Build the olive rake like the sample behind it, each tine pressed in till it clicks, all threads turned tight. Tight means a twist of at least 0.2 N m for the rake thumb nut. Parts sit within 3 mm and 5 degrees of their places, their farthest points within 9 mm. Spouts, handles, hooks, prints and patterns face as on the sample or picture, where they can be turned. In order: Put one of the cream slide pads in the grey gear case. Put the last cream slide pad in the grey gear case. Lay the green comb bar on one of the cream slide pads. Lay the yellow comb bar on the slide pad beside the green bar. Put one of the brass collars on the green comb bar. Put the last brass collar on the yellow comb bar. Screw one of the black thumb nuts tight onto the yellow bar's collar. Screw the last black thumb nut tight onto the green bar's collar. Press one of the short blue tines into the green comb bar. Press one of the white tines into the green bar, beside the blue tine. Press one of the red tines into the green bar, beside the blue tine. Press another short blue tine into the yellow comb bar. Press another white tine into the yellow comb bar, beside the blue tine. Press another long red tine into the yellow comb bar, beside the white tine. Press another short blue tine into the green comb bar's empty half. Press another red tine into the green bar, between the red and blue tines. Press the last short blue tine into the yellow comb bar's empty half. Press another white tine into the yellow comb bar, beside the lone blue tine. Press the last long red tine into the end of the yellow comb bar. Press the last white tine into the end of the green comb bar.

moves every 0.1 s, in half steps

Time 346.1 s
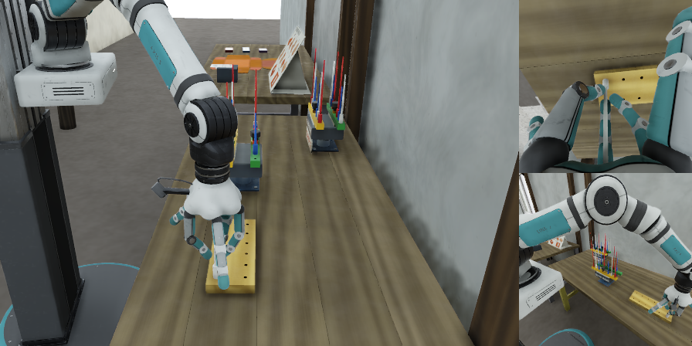C526 R481623421500600500586500551011t500487647i613463629m508511647r492511647l387464629e425504485

Rt500506500m497495500r504495500
Rt500506500m497495500r504495500
Rt500506500m495494501r504495500
Rt500503499m495494501r502498498
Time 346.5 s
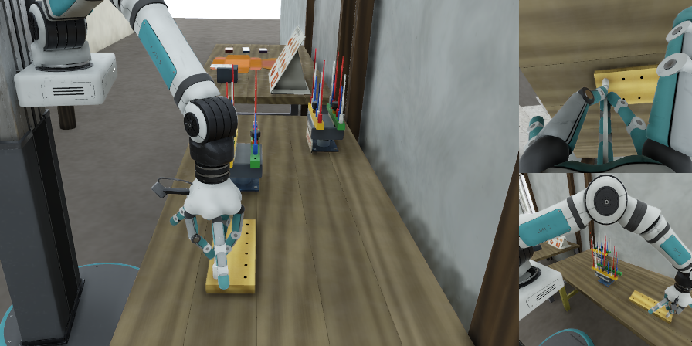C526 R481623421500600500586500551002t500492648i613463629m506507650r494508649l387464629e425504485

Rt500504497i499500501m497497496r503496496l502500502
Ri497501503m497497494l504501503
R498496500i496501504l505501504
R498488500i496501504r503497498l505502504
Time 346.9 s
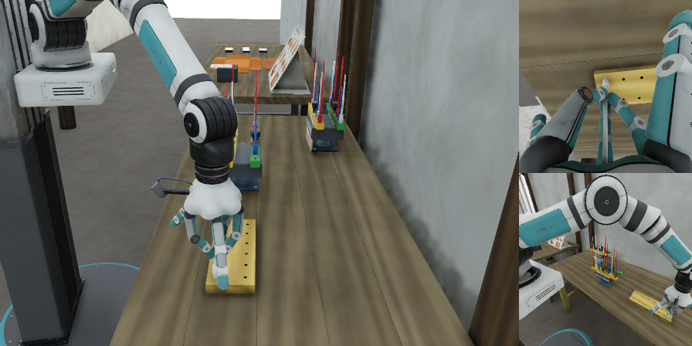C526 R481623421500600500586500551002t500492647i610464632m506507647r494508647l392465632e425504485

R498472502
R499458506500498500500i498501502l503501503
R502450524500490500500
R507448548500480500500l504501503
